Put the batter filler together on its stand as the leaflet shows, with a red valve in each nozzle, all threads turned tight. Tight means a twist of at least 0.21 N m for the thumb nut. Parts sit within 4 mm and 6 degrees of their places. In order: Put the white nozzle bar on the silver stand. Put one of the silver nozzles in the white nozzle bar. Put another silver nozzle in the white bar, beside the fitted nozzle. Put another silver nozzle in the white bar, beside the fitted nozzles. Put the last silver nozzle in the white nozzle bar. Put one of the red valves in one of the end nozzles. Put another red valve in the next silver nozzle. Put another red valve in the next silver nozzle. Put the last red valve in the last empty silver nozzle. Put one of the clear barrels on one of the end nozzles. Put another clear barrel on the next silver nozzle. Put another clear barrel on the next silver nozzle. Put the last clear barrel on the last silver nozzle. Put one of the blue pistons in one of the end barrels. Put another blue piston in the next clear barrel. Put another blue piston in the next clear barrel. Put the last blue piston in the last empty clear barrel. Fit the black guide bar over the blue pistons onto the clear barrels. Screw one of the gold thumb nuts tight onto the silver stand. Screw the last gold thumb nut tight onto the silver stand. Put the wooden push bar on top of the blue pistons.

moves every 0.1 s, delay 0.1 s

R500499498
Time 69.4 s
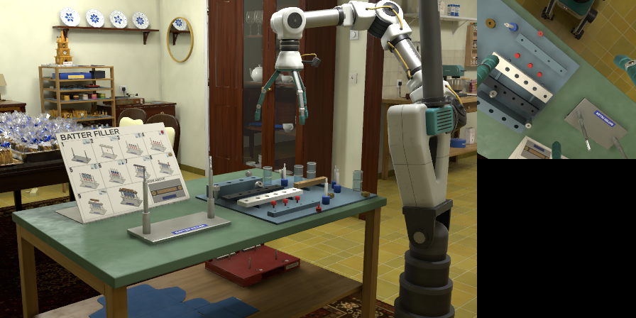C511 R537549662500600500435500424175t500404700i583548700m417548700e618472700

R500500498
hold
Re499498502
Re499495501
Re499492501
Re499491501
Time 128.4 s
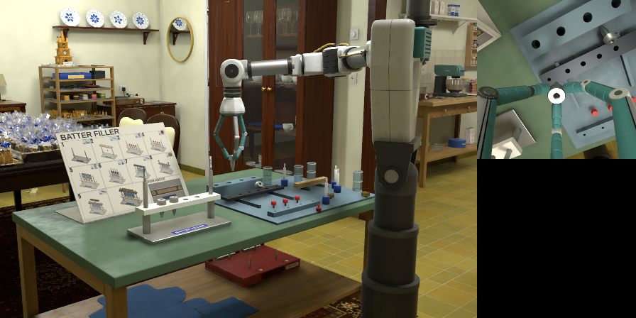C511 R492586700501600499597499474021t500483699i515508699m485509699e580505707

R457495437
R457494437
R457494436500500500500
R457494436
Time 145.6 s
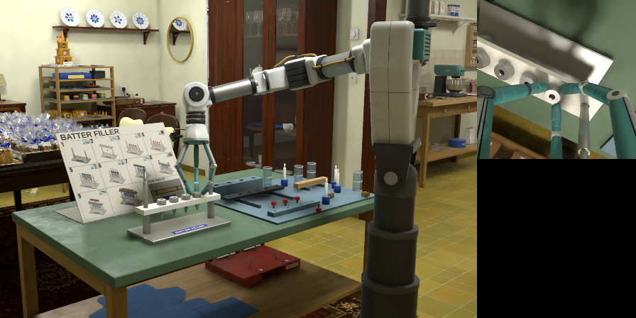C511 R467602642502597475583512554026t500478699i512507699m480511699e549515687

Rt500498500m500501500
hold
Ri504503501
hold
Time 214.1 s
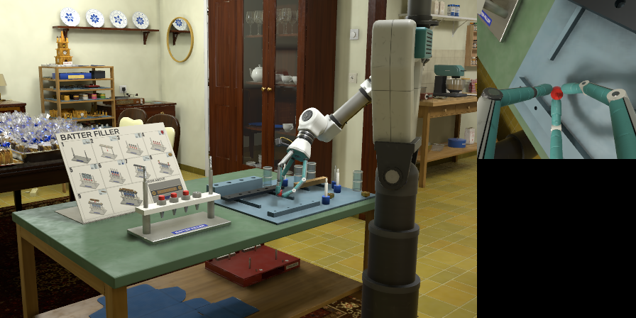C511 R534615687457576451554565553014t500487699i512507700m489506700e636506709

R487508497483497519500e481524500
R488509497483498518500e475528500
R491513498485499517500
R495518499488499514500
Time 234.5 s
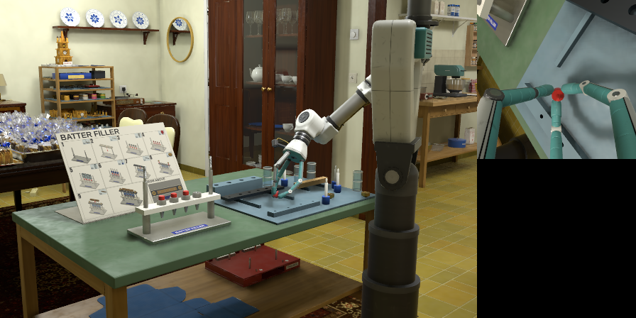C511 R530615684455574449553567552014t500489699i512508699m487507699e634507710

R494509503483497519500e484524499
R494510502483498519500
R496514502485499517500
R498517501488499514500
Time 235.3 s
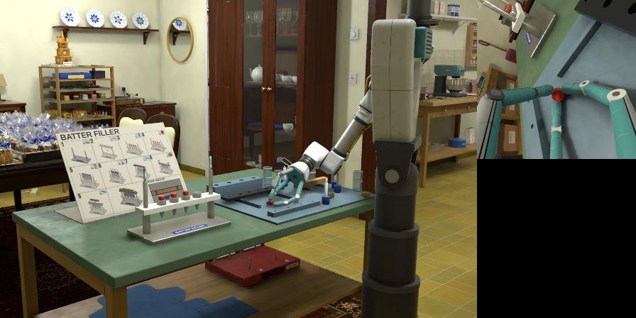C511 R527622685441541431527591531014t500489700i512508700m487507700e625522708

Ri501501500m499501500
Rt500498500i502502500m498501500
Rt500498500i502503500m498502500
Rt500494500i505504500m495504500
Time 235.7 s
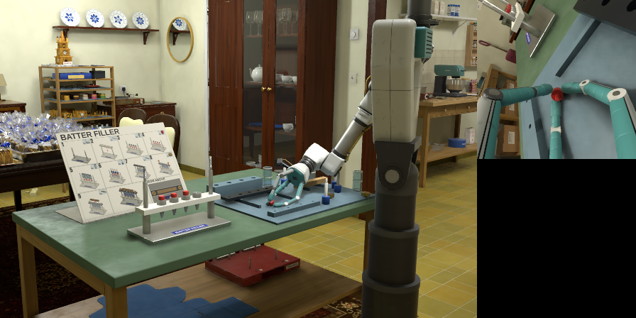C511 R527622685441541431526591531017t500486700i513507699m486507700e624523708

R501499499i506505500m495505500
Rt500496500i507505501m495505500
Ri506505501m496506500
Ri505505501
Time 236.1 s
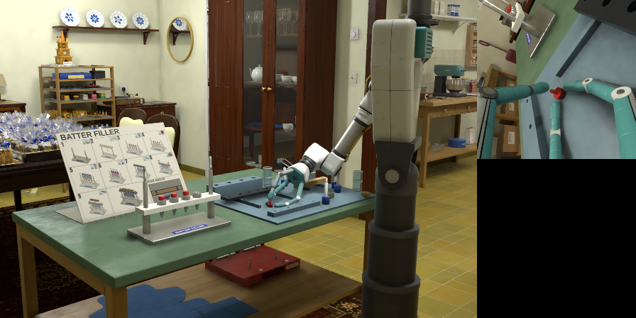C511 R527622685441541431526591531026t500481700i518509699m482508699e624523708

Ri504505501m497506501
Ri503505501
Ri503505501
R501501499i503506501m497506502
hold
Rm497507502
R501500499i502506502
R501496499
R501490498m498507502
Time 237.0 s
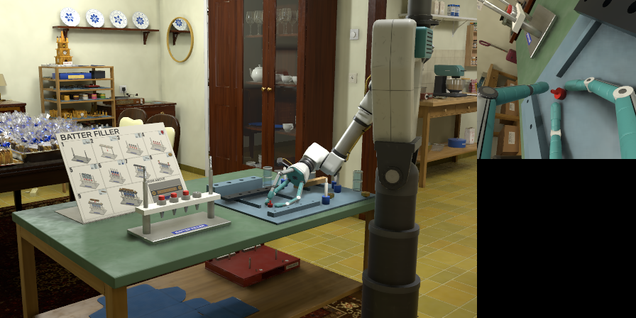C511 R527622685440541431526591531028t500481700i519510699m481510699e624523708

R500487498505495500500i501505501
R499485498511490501500
R498484499516486501500i498497499m501498499
R498485498518484501500i497495499m503495499
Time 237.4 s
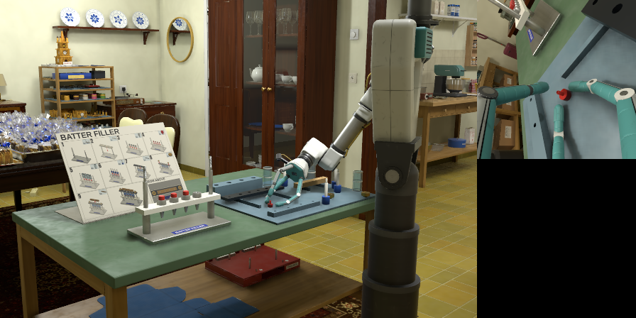C511 R527619685444545430524589539034t500481700i520515701m480516701e625521709

R498486498519483501500m503495499
R498487497519482501500i498497500m503496500
R498488497519482501500
R498488497519482501500t500501499i499499499m502498499
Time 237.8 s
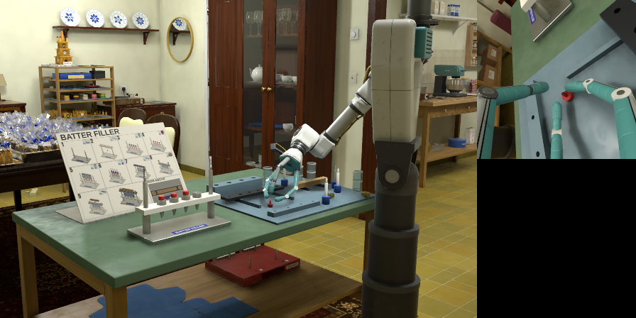C511 R527616685456559432514579559026t500481700i517510700m483510700e625516710

R498489496519483502500t500501500i499499500
R498489496519483502500i498499499m502499499
R498489495519483501500t500504499i494497498m505497498e493486503
R498489495519482501500t500501500i499500500m500500501e491486503
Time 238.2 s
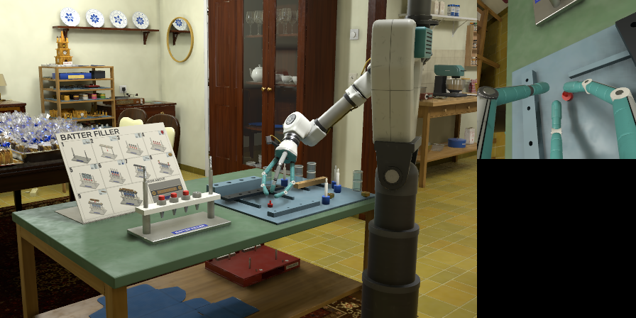C511 R527614684467572438500565576023t500482700i515509699m485509699e624511711

R497489495519482501500m499501501e490485503
R497489494519482501500i502501501m499501501
R498490494519483501500m499500500
R499490494519483501500
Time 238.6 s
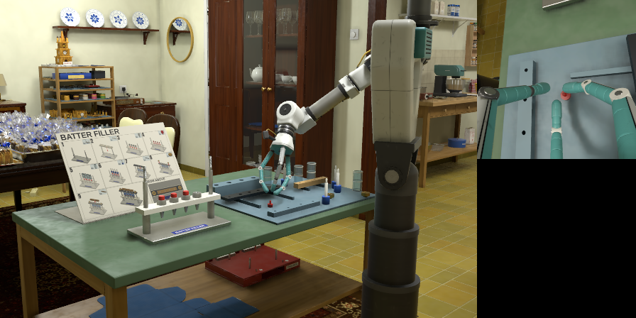C511 R527611684477583449483548586021t500483699i514509699m486509700e621507712

R499490494519483501500
R499490493519483501500m501500500
R499490493519483501500t500504499i495497499m506497498
R498490493519483501500t500502500i499499500m501499500
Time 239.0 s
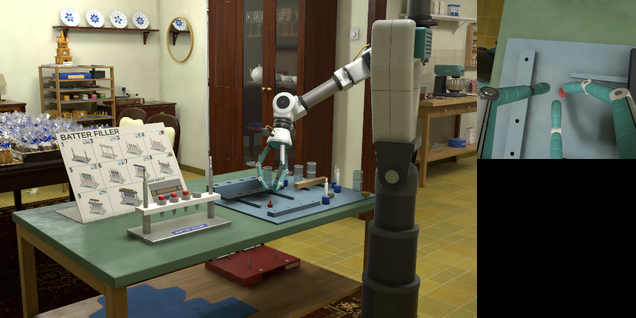C511 R527609683484592464466530589021t500483699i514508699m486508700e619503712

R499490493519482501500t500503499i496498499m504498499
R499491493519482501500t500499501i502501501m498501501
R499492493519483501500
R500493493519483501500i501501501m499501501e486487501
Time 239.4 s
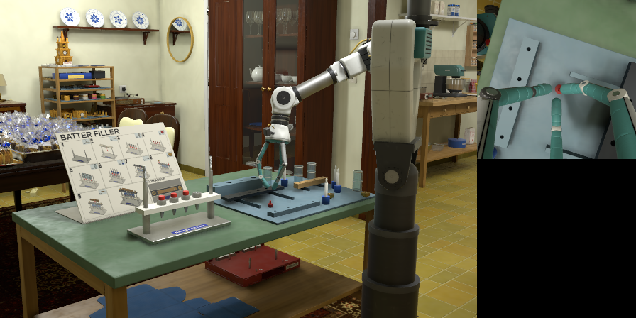C511 R527607682488597480449511585016t500485699i512507699m488507699e615499713

R499494493520483501500t500501500e484489500
R500497494520483501500e483490500
R500501494519483501500e481493499
R501506495518484501500
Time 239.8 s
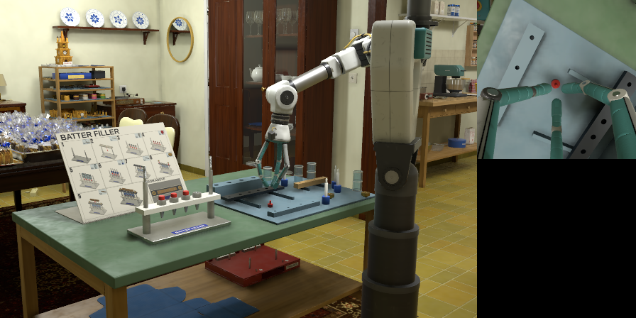C511 R526606682488599499434493575017t500485700i513508700m488507700e610496713

R501514496513488501500
R501520497
R501517498
hold
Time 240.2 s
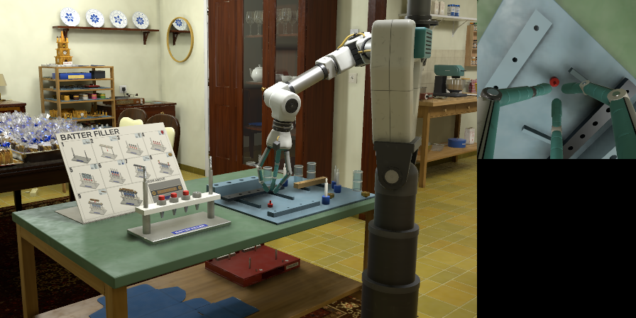C511 R526611682487599511426483565016t500485700i513508700m488507700e604495712

hold
hold
hold
R500505500
R499510501
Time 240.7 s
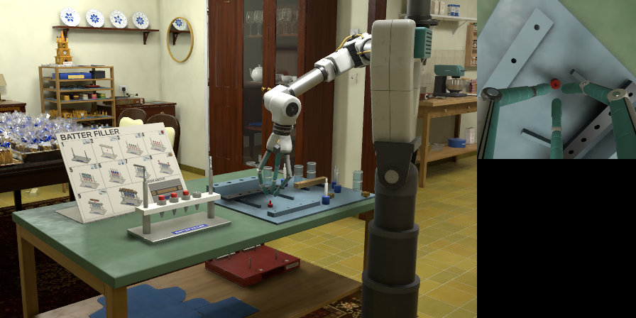C511 R527613682487598511425483564016t500485700i513508700m488507700e602496712

R499514501
R498515501
R499515501
R499514501
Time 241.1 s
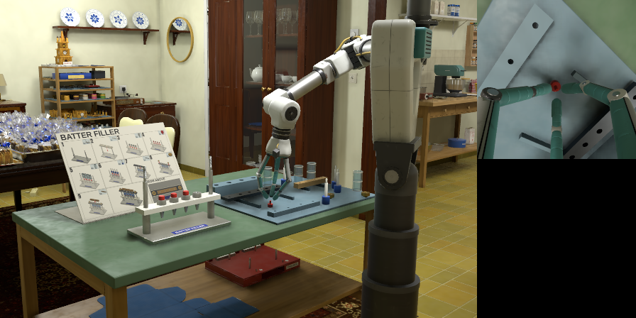C511 R526617683487599511425483564016t500485700i513508700m488507700e601498712

R499510500
hold
R500501498
Rt500503500i497498500m503498500
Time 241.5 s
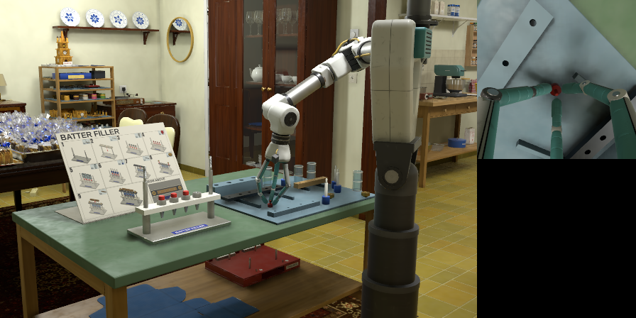C511 R526620683487598511425483564016t500485700i513508700m488507700e599500712

Rt500506500i496497500m505497500
Ri495497500
Rt500506500i495497500m505497500
Rt500506500i495497500m505497500
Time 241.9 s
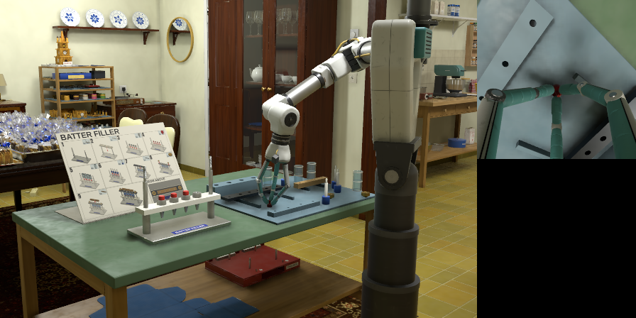C511 R526621683487598511425483564007t500490700i509505700m492505700e599500712

Rt500506500i499500500m501499500
Rt500503498i494497497m506497497
R500500499t500503497i493496496m507496496
R500499499t500503498i493495497
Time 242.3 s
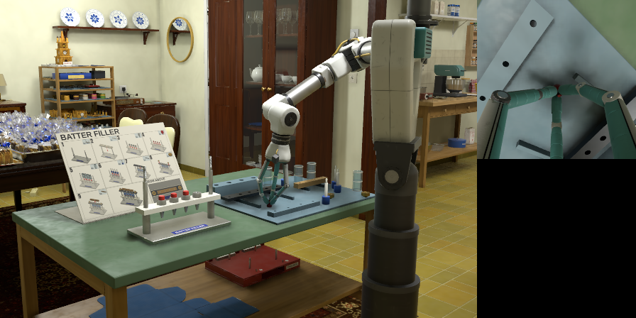C511 R526620683487598511425483564003t500494700i508505700m492505700e599500712

R500496499i494497498m506497498
R500492499
R500483499
R500476498
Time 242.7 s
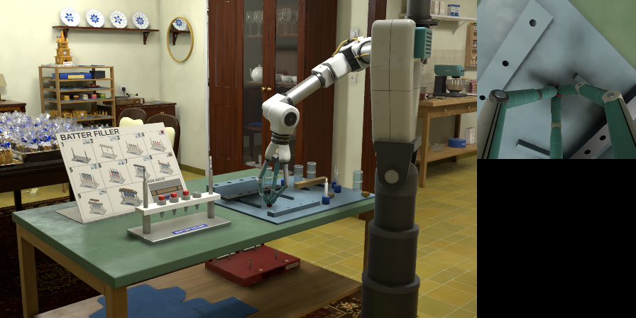C511 R526620683487598511425483564002t500494699i508504700m493504700e600499712

R500478498
hold
hold
hold
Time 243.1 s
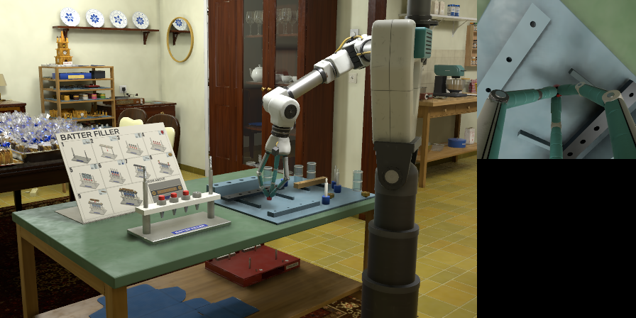C511 R526614683487598511425482564002t500494699i508504700m493504700e602497712

hold
R501496500495505500500
R501493501490509499500
R501492502485514499500
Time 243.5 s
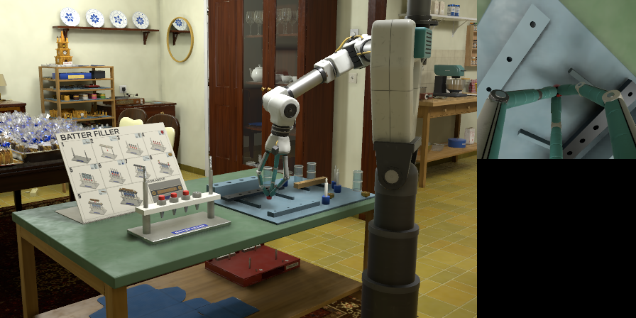C511 R525614683487599510426483565002t500494699i508504700m493504700e602497712

R501492503483515499500
R501494503482516499500
R501495504482516499500
R501498504481516499500t500502499m507498498
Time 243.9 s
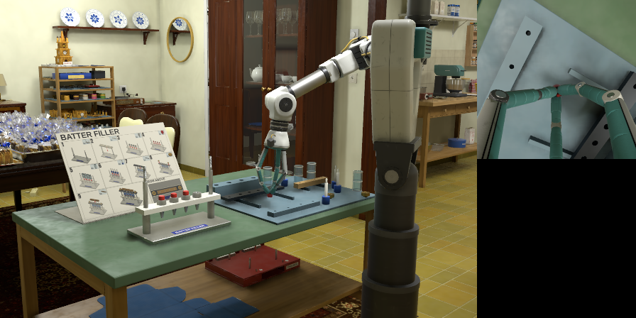C511 R526612683489599496437496577002t500495699i508504700m493504700e608498713

R501499504481517499500
R502499505481517499500
R502500504482517499500
R503501505482516499500e515508499
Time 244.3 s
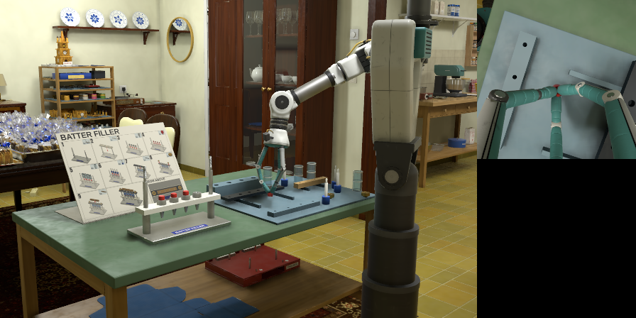C511 R526611683488597477452514586002t500494699i508504700m493504700e613501713

R503502504482516499500e512508499
R503503504482516499500
R503504504482517499500
R504504505482517499500
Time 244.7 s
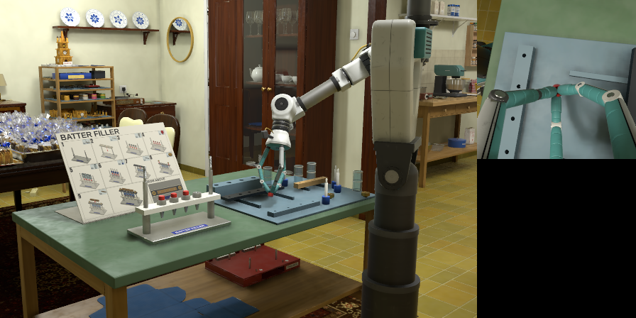C511 R527612684484591461468533589002t500494699i508504700m493504700e617503712

R504504505482517499500
R504505504482517499500
R505505504482517499500
R505506504482517499500
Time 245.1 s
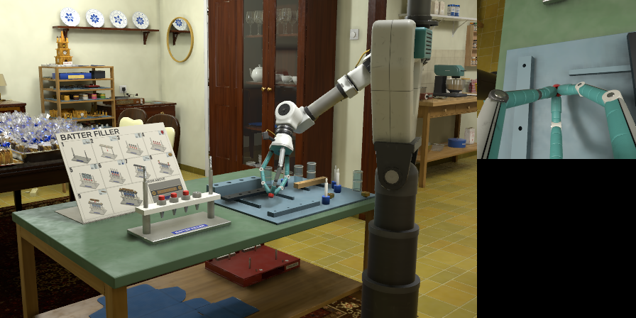C511 R527613685477582447485550585002t500494699i508504700m493504700e620507712

R505505504482517500500
R505505503482516500500
R505506503482516499500
R505506503482517499500
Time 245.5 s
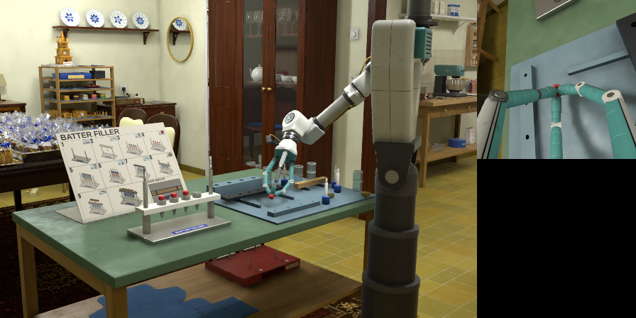C511 R528614686467570437500567575002t500494699i508504700m493504700e623511711

R504506502482517499500
R505506502482517499500
R505507501482517499500
R504508500481517499500
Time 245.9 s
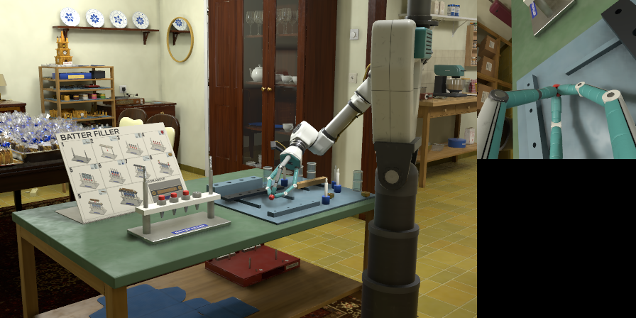C511 R529616687457558431513580559002t500494699i508504700m493504700e625515710

R503509500482516499500
R503512500484515499500e497516496
R503514499487512499500
R502514499492508500500
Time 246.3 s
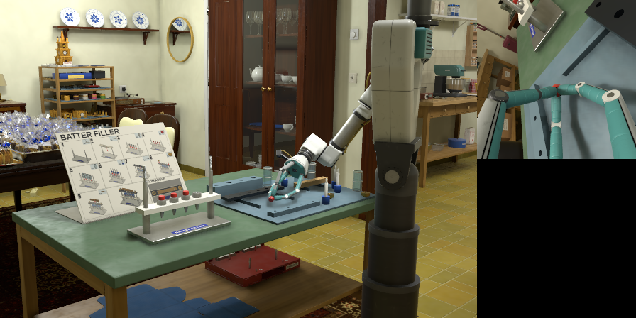C511 R529618687445544429523589538002t500494699i508504700m493504700e626520709

R501512498496504500500i493498498
R503512496
hold
hold
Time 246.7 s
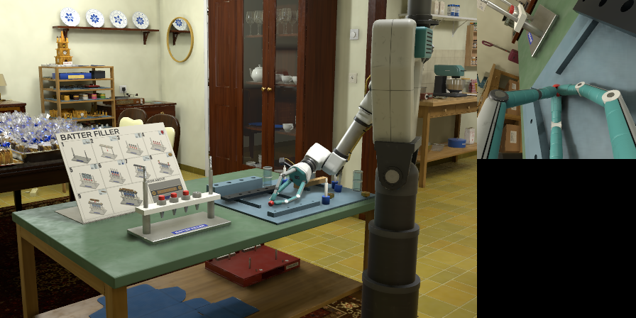C511 R529622687440539430526592530002t500494699i508504700m493504700e624524708

hold
R500499498
hold
hold
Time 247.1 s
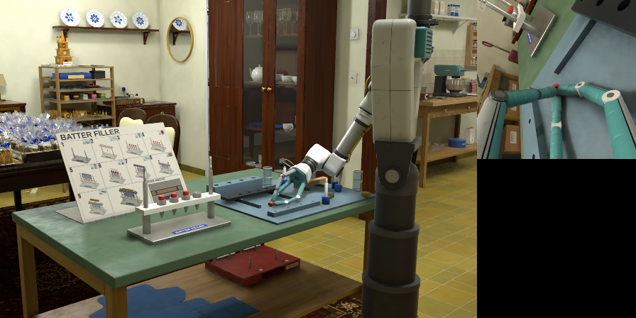C511 R529622687440539430525592530002t500494699i508504700m493504700e624524708

hold
Rt500501500i496499499m503499499
Rt500500501i499500500m500499500
Rt500499500i501501500m499501500
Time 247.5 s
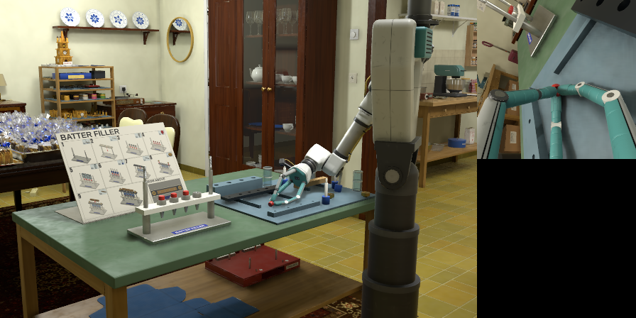C511 R529622687440539430525592530002t500494699i508504700m493503700e624524708

Rt500498500i502501500m499501500
Rt500497500m498502500
Rt500497500i502502500m498502500
Rt500495500i503502500m496503500
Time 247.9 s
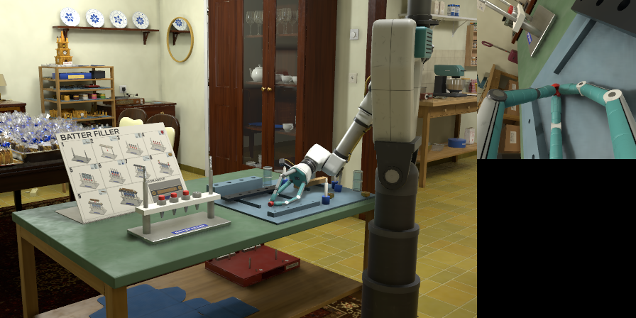C511 R529622687440539430526592530007t500491699i510505700m491505700e624524708

hold
Rt500497500
hold
Rt500499500i500500499m500501499
hold
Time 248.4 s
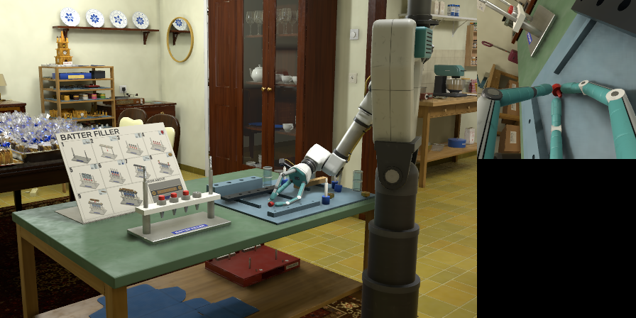C511 R529622687440539430526592530015t500486699i512507700m488507700e624524708

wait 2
R501493499
R501487498501500499500
R500481498506501495500
R499478496511501490500t500499500i501501500m499500500
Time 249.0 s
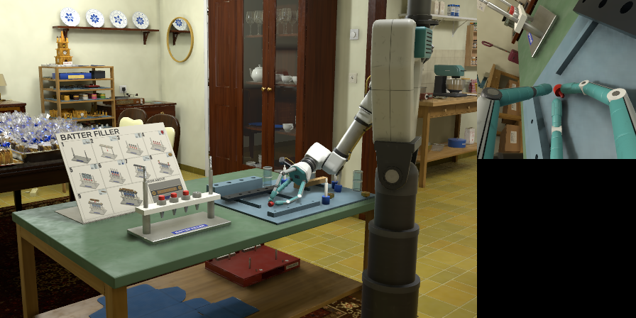C511 R529620687440540430526592531015t500486699i512507699m488507699e625523708

R498477495516501485500
R496478493518501483500t500498500i502502500m498501500
R495480493519501483500
R494482493519501483500t500497500i502501500m497501500
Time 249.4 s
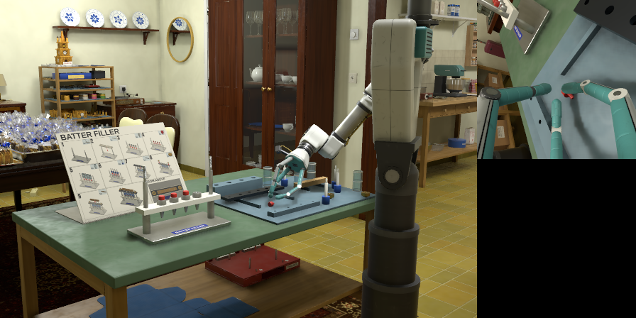C511 R528615686448559439540580544018t500484699i514508699m487508699e631513709

R493482492520501483500
R493483491520501483500t500497500i503501500m497501500
R492484491520501483500
R493485491520501482500t500498500i503502500m498502500
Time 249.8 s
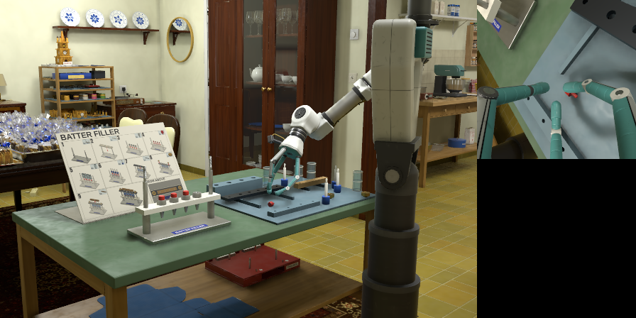C511 R527612685460579454553561559024t500481699i516509699m484509699e632506710

R493486492520502482500e468479507
R493488493520502482500t500499500e459478506
R494494494520502482500e454481505
R495502495519502483500e453491502
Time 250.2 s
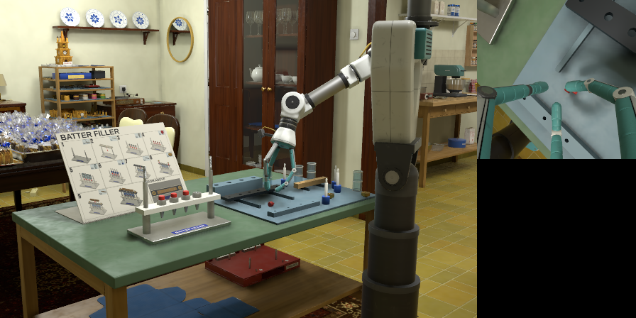C511 R526609683475593473563537568029t500480699i518511699m482511699e623500712

R497513496514501487500e462501501
R498519498
R500517499
R501510499
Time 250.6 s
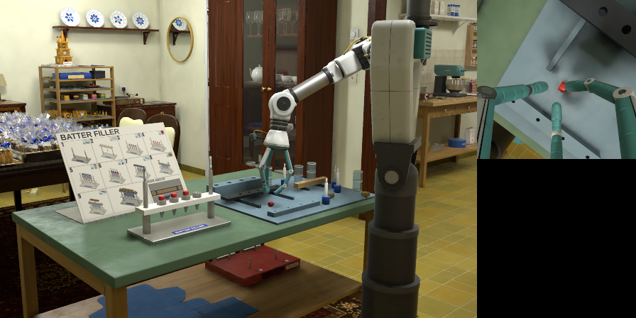C511 R525613683488598487568518571029t500479699i518511699m482511699e610498713

R500503499501500500500
hold
hold
R501499498
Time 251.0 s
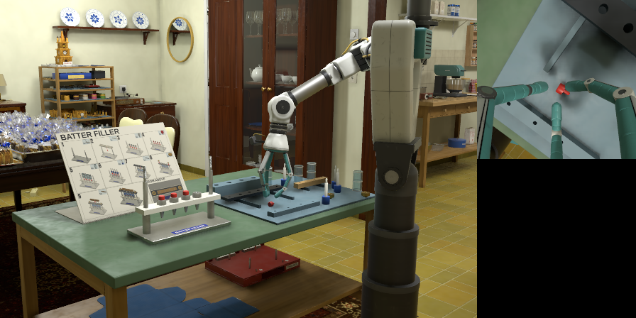C511 R525615684488599488568517571029t500479699i518511699m482511699e609499713

R501500498
R501504498
R500509497
R500513497
R499515497
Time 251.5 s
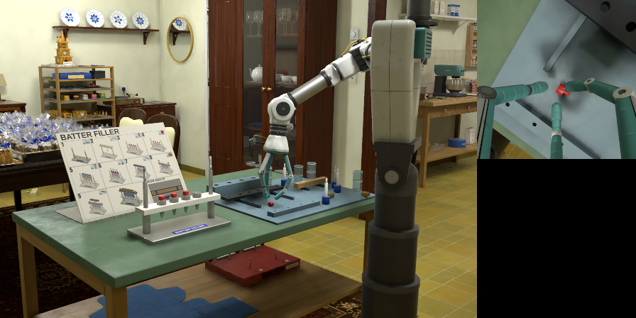C511 R525617683488599488568517571029t500479699i518511699m482511699e608500713

R499515497
R499514497
R499509497
hold
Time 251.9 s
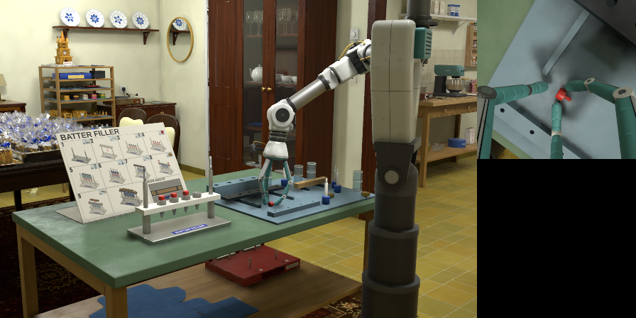C511 R525622683488599488568517571029t500479699i518511699m482511699e606502713

hold
Rt500503500i498499500m501499500
Rt500505500i496498500m503498500
hold
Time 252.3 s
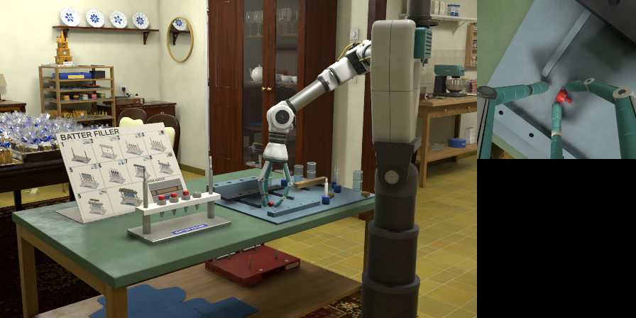C511 R525623683488599488568517571027t500481699i517510699m482510699e605502712

Rt500505500i496498500m503498500
Rt500505500i496498500m503498500
Rt500505500i496498500m503498500
Rt500505500i501500500m500501500
